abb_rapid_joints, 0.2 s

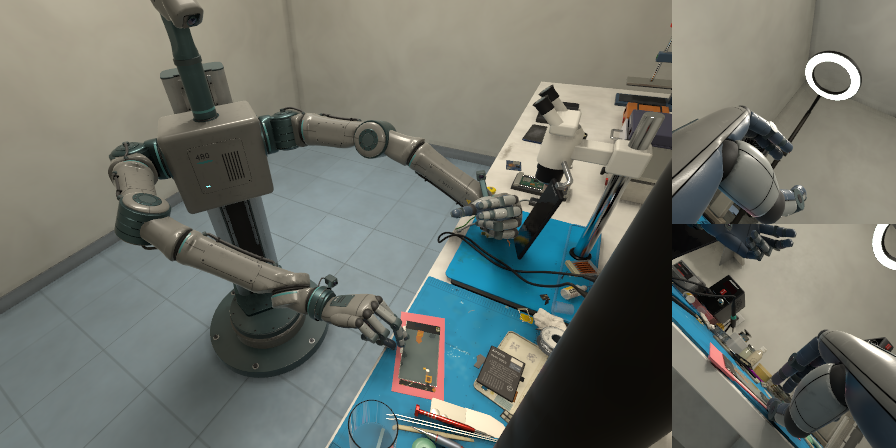R joints 95 -2 59 57 -43 32 -48, 730 207 29, 69 43 -58, 38 47 80, 15, tips 15 33 122, 24 62 123, 6 62 122, -9 31 78, -19 32 70. L joints 103 40 14 34 -117 113 97, 666 380 213, 6 -97 23, -79 -19 -58, 40, tips 15 -20 122, 24 -75 123, 7 -75 123, -9 -31 78, -18 -32 70. Torso joints 566. Camera 1022 18 582, -74 24 -63, 37 93 -7
T_ROB_R: MoveAbsJ [94.6,-1.9,59.4,57.4,-43.1,32.5,-48.1], vmax, fine, tool0;
T_ROB_R: g_MoveTo 14.7;
T_ROB_R: Set_thumb [15.3,32.6,121.7];
T_ROB_R: Set_index [23.8,62.4,122.8];
T_ROB_R: Set_middle [5.8,62.2,122.2];
T_ROB_R: Set_ring [-8.6,31.5,78.2];
T_ROB_R: Set_little [-18.6,32.4,70.4];
T_ROB_L: MoveAbsJ [103.0,39.6,14.2,33.9,-116.8,112.7,96.8], vmax, fine, tool0;
T_ROB_L: g_MoveTo 40.4;
T_ROB_L: Set_thumb [15.1,-19.9,122.0];
T_ROB_L: Set_index [23.6,-75.1,123.1];
T_ROB_L: Set_middle [6.7,-75.3,122.8];
T_ROB_L: Set_ring [-8.7,-31.4,78.4];
T_ROB_L: Set_little [-18.2,-32.1,70.0];
Set_torso [566.3];

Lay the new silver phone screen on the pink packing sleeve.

T_ROB_R: MoveAbsJ [95.5,-1.2,59.2,59.0,-42.2,32.8,-48.8], vmax, fine, tool0;
T_ROB_R: Set_thumb [15.4,32.8,121.7];
T_ROB_R: Set_index [23.1,63.0,123.1];
T_ROB_R: Set_middle [5.6,62.6,122.0];
T_ROB_R: Set_ring [-8.8,31.3,77.4];
T_ROB_R: Set_little [-18.4,32.5,70.7];
T_ROB_L: MoveAbsJ [103.1,39.6,14.1,34.0,-116.8,112.7,96.8], vmax, fine, tool0;
T_ROB_L: g_MoveTo 40.0;
T_ROB_L: Set_thumb [15.0,-20.2,122.0];
T_ROB_L: Set_index [24.4,-75.2,123.4];
T_ROB_L: Set_middle [6.7,-75.2,122.8];
T_ROB_L: Set_ring [-8.7,-31.5,77.3];
T_ROB_L: Set_little [-18.0,-32.3,70.5];
